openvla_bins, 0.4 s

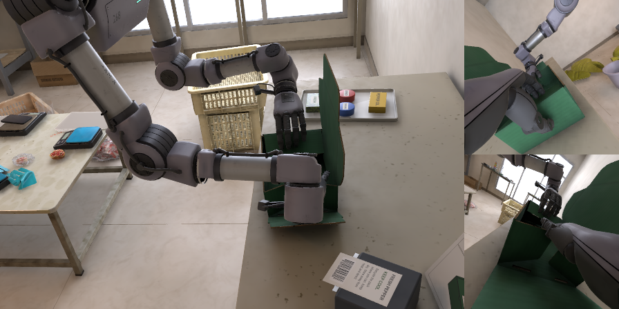R 158 119 1075, 9 57 82, 19 -81 55, 28, tips 55 104 74, 30 140 101, 5 153 102, -20 145 97, -44 122 85. L 141 -31 1215, 10 99 14, 9 -14 98, 55, tips 15 -14 124, 24 -83 125, 5 -85 125, -14 -82 122, -35 -82 109. Base. Camera 1512, -13 -83 -54

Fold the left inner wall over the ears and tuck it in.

128 128 128 128 128 128 73 126 128 128 128 128 128 128 128 128 128 128 128 128 128 128 129 133 133 146 126 126 117 128 125 128 128 130 128 128 131 128 128 131 128 129 131 128 128 128 128
